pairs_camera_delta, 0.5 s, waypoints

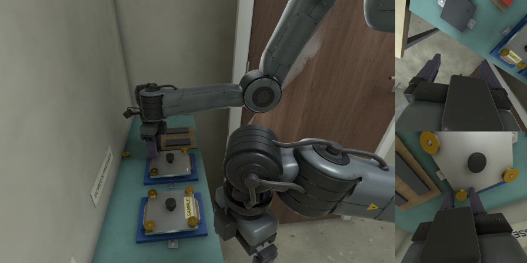R -150 67 781, 1 85 53, -16 52 -84, 38. L 73 211 394, 1 85 53, -47 -46 75, 94. Base. Camera 517, -1 -85 -53

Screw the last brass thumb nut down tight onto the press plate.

R: position x=+0 y=-7 z=-5 rotation rx=-0.1 ry=-23.4 rz=-14.5 | L: position x=+0 y=+0 z=+0 | base forward=+0 left=+0 turn_left=+0.0
